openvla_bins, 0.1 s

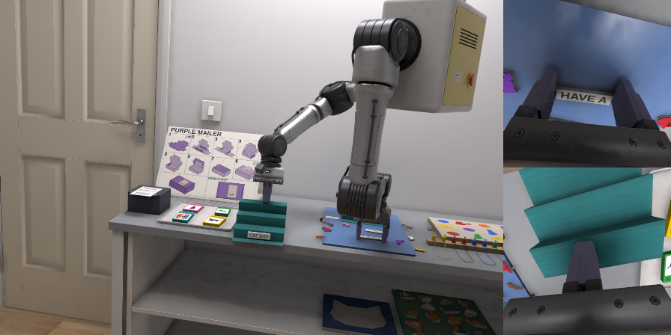R 49 101 1493, -11 99 -1, -98 -11 16, 0. L 382 220 1452, -7 98 20, -98 -10 15, 70. Base. Camera 1250, 7 -98 -19

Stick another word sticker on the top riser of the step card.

128 128 128 128 128 128 2 127 120 126 128 127 127 186 128 128 128
